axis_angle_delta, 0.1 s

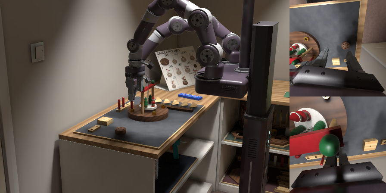R 539 31 124, 17 0 -98, -1 100 0, 13. L 420 220 230, 0 0 -100, 26 97 0, 57. Base. Camera -409 1840 728, 42 -87 -28, -90 -43 0

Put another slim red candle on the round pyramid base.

right position: 0.0 0.0 -0.5; rotation: 0.37 -0.89 0.28 0.1; gripper: 0.0
left position: 0.0 0.0 0.0
base: 0.0 0.0 0.0
